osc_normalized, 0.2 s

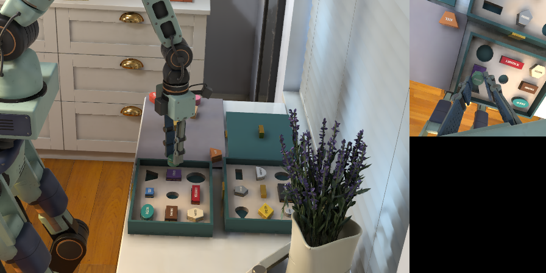R 418 15 95, 1 1 -100, 56 -83 0, 29. Base. Camera 466 -1461 1015, 2 86 -51, 100 1 5

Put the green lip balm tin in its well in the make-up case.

[0.011, -0.285, -0.022, -0.001, -0.001, 0.007, 0.66, 0.000, 0.000, 0.000]
